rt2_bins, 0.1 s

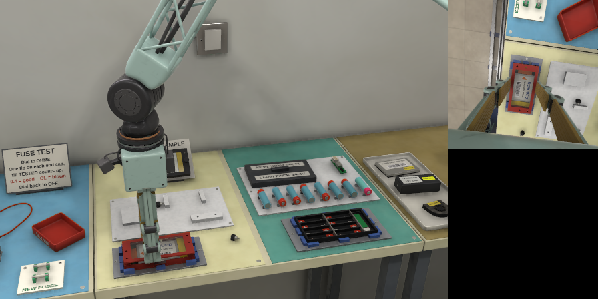R 288 -786 46, 0 0 -100, -72 -70 0, 73. Base. Camera 994 -158 768, -75 -47 -48, -53 85 -1

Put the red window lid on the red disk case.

0 128 128 126 128 128 128 152 128 128 128
